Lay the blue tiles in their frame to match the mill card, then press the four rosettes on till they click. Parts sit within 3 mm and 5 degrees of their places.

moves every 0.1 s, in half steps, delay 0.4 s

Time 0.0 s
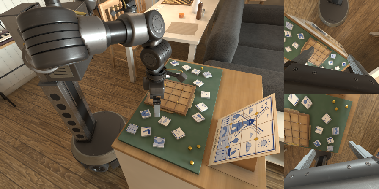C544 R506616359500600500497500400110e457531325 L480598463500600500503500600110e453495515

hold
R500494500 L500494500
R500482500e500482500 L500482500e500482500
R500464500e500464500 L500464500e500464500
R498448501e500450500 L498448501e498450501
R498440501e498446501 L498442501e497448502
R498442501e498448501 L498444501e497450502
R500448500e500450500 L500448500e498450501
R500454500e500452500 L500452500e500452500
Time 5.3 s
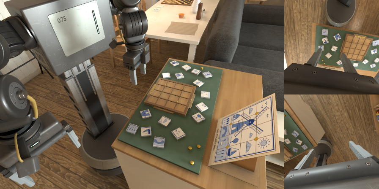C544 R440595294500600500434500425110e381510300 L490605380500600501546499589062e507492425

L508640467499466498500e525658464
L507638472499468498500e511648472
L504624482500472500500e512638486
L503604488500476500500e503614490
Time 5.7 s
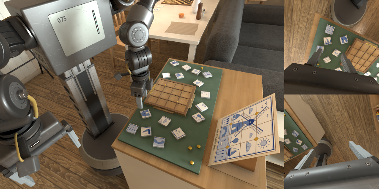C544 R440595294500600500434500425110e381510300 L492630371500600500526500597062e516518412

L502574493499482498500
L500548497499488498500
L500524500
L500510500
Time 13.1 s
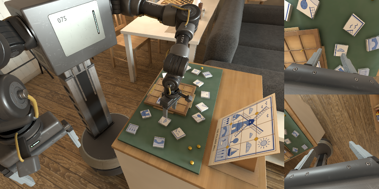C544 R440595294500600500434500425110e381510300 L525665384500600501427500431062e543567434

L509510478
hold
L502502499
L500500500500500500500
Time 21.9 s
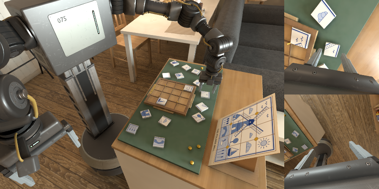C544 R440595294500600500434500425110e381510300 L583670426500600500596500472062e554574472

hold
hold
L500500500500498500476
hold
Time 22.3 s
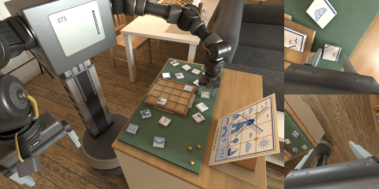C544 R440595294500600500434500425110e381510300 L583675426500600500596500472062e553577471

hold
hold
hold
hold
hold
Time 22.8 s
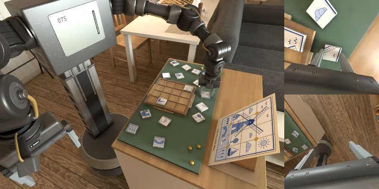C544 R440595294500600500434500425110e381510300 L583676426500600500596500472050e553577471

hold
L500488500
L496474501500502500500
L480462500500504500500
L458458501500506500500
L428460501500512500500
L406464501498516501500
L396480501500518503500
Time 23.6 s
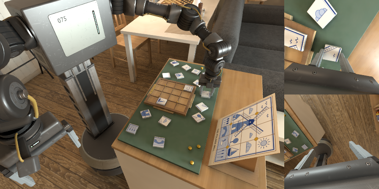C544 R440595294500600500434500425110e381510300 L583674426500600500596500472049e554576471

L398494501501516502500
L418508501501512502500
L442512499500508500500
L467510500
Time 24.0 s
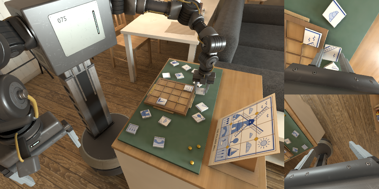C544 R440595294500600500434500425110e381510300 L572666426501600500594499466049e555573479

L483506500500504500500
hold
L497500500
hold
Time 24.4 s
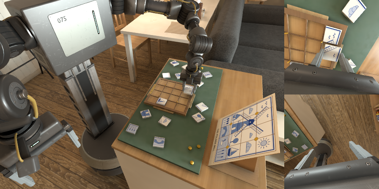C544 R440595294500600500434500425110e381510300 L557666426501600500591499458049e555574482

hold
L500500500
hold
hold
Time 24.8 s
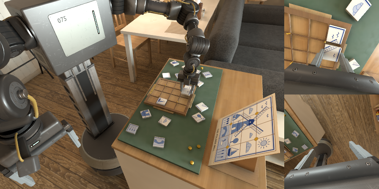C544 R440595294500600500434500425110e381510300 L554667426501600500590499456049e555575482

L501512502
L503522500
L501528502
L500522500
L498516501
L500508500500500500510
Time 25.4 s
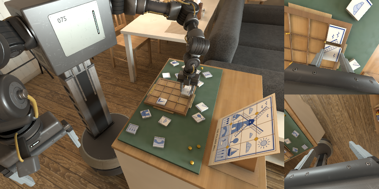C544 R440595294500600500434500425110e381510300 L554668426501600500590499456049e555575482

L500504500500500500508
hold
L500500500
Le502494499
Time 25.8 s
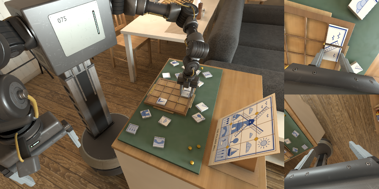C544 R440595294500600500434500425110e381510300 L554672426501600500590499456049e554578481

hold
hold
hold
hold
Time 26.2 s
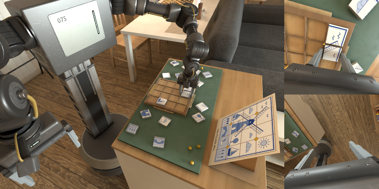C544 R440595294500600500434500425110e381510300 L554673426501600500590499456057e554578481

hold
L500488500
L502474503500500500505
L512462513500506500500
L527462530501514502500
L547472550500526500500
L564486569500534500500
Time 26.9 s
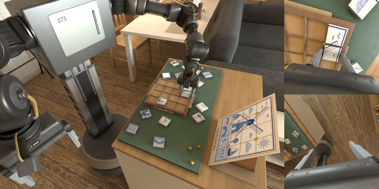C544 R440595294500600500434500425110e381510300 L554672426501600500590499456057e554577481

L582496586500544500500
L592500596500550500500e496472565
L597500602500552500500
L596500601500552500500
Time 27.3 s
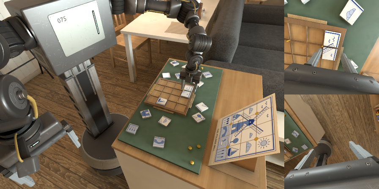C544 R440595294500600500434500425110e381510300 L558666430500600500586500449062e555573486

L596498601500554500500
L594500599500554500500
L586502588500548500500
L571508574502538499500
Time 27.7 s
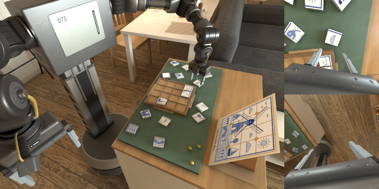C544 R440595294500600500434500425110e381510300 L575665448500600500567500426062e554568498

L551510554500528497500
L531510534500518497500
L516508518500510500500
hold
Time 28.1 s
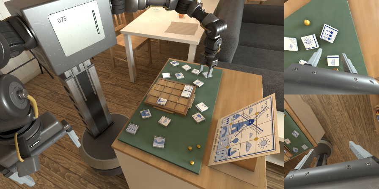C544 R440595294500600500434500425110e381510300 L592665466499600500539500408062e554566503

L503502500500502500500
hold
hold
hold
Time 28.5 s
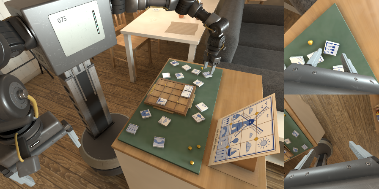C544 R440595294500600500434500425110e381510300 L599667474500600500525500403062e554567502

L498514501
L498530501
L498540501
L500538500
L500526500
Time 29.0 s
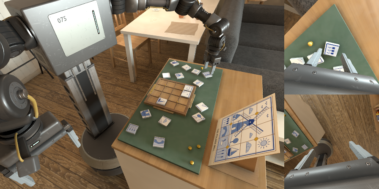C544 R440595294500600500434500425110e381510300 L600668474500600500525500403062e554568502

L499514498
hold
hold
L500500500502500499476
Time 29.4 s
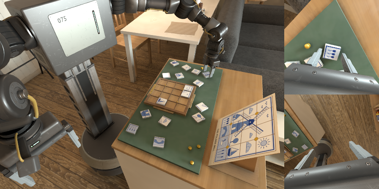C544 R440595294500600500434500425110e381510300 L600674474500600500525500403062e554571499

hold
hold
L500500500
hold
hold
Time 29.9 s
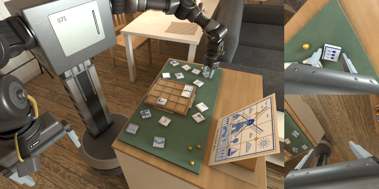C544 R440595294500600500434500425110e381510300 L600675474500600500525500403060e553573499

L498488501
L497474500
L482462496500496500500
L463458490498488501500
L432460486500478500500e490468557
L410464480500470500500e487472560
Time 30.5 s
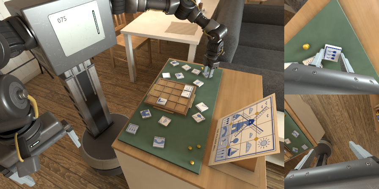C544 R440595294500600500434500425110e381510300 L600675474500600500525500403049e554572499

L386478475500464500500
L375490474498460501500
L368498471498458501500
L364500469500458503500
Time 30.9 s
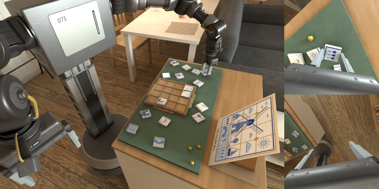C544 R440595294500600500434500425110e381510300 L594668473500600500531500405049e553567506

L363502468500456503500
L364502472500456503500
L363502470498456501500e506512478
L367500472500458500500e512514463
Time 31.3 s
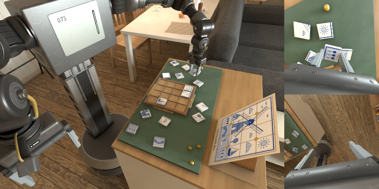C544 R440595294500600500434500425110e381510300 L574665469501600500551500414049e549565516

L380500473501462502500e514524452
L398502477500466503500e510528450
L425508484500474503500
L447512490500482500500
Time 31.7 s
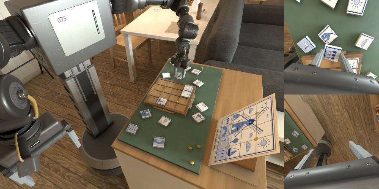C544 R440595294500600500434500425110e381510300 L546665462501600500575499434049e549568516

L471512494500490500500
L485506496
hold
hold
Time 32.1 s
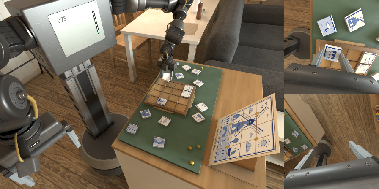C544 R440595294500600500434500425110e381510300 L526665458500600500588500452049e551572508

hold
L500500500
hold
hold
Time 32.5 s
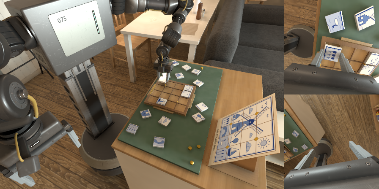C544 R440595294500600500434500425110e381510300 L522667457500600500590500456049e552575505

L501512502500498500500
L500522503
L500528503
L500522500
L501516502
L500508500500500500510
L500502500500500500508
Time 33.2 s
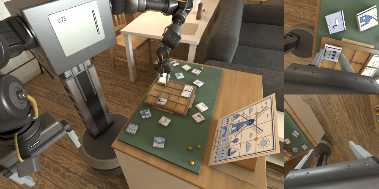C544 R440595294500600500434500425110e381510300 L522670457500600500590500457049e551576505

hold
hold
hold
hold
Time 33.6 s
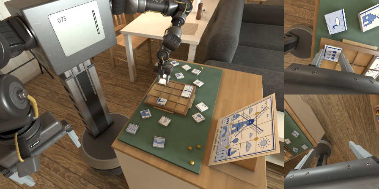C544 R440595294500600500434500425110e381510300 L522672457500600500590500457054e551578505

L498488501
L501474502500502500505
L513462508500512500500
L530462517500526500500
L553472530500544500500
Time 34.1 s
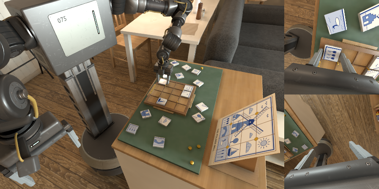C544 R440595294500600500434500425110e381510300 L522672457500600500590500457057e551578505

L572486543500562500500
L589496556500578500500
L597500560500586500500
L591504554500580500500
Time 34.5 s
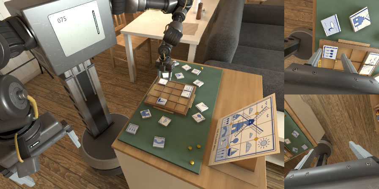C544 R440595294500600500434500425110e381510300 L526666459500600500585500447062e551574508

L578508547500570500500e485480536
L557510532499550498500
L538510521499534498500
L517508510
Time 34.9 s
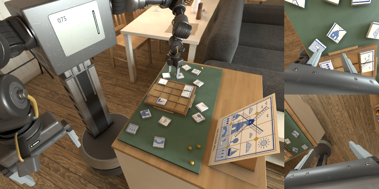C544 R440595294500600500434500425110e381510300 L542665469500600500550500413062e547568522

L506504505502508499500
hold
L500500500
hold
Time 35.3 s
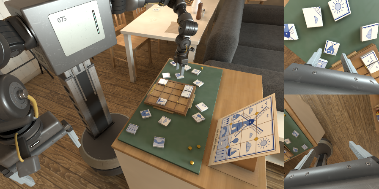C544 R440595294500600500434500425110e381510300 L552667475500600499521500402062e544565527

hold
hold
L500516500
L500532500
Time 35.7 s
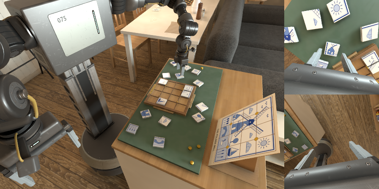C544 R440595294500600500434500425110e381510300 L553667476500600500519500402062e544566527

L498542501
L500536500
L498526501
L500512500
hold
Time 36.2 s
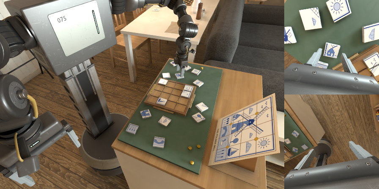C544 R440595294500600500434500425110e381510300 L553671475500600500519500402062e545567526

L500500500
L500500500500500500476
hold
hold
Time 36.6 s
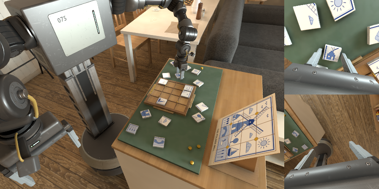C544 R440595294500600500434500425110e381510300 L553675476500600500519500402062e545569524

hold
hold
hold
L500488500
L498474497500502500500
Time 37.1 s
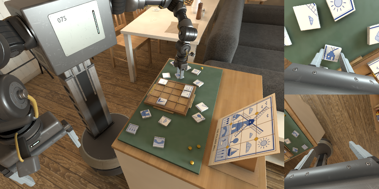C544 R440595294500600500434500425110e381510300 L553676476500600500519500402049e545569524

L488462484499512498500
L475458466500526500500
L457460440500544500500
L443466418501560502500e531502434
L437480412500566500500e533506418
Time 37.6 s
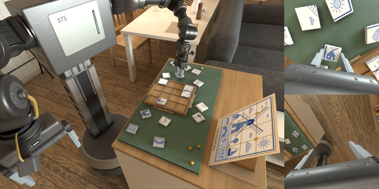C544 R440595294500600500434500425110e381510300 L552673475500600500519500402049e545569525

L440492417500562500500
L451504434500550500500
L465512454501534502500
L479512476500520500500
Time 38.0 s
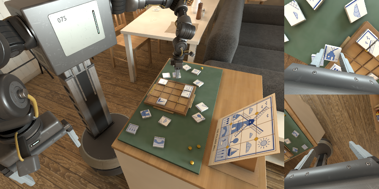C544 R440595294500600500434500425110e381510300 L544666464500600500488500401049e548568519

L490508487498510501500
hold
hold
L497500500500500500500
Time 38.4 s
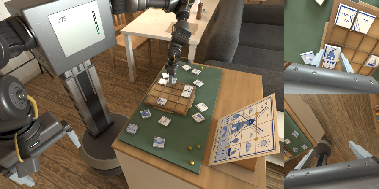C544 R440595294500600500434500425110e381510300 L536667452500600500459500409049e553570505

hold
hold
hold
L500510500
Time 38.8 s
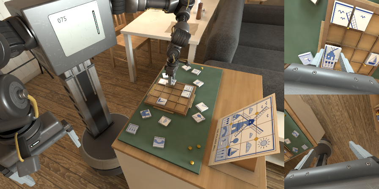C544 R440595294500600500434500425110e381510300 L535667451500600499456499410049e553571503

L500522500
L500526500
L502522499
L502514499
L500510500502500499510
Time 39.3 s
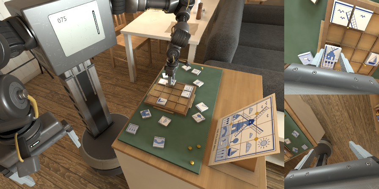C544 R440595294500600500434500425110e381510300 L535668451500600500456500410049e553572503

L500504500500500500508
hold
hold
hold
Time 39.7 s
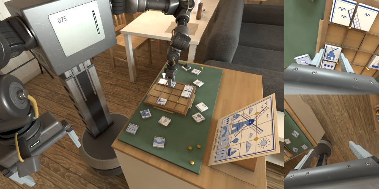C544 R440595294500600500434500425110e381510300 L535672451500600500456500410049e552574502

hold
hold
L500488500
L502474503500500500505
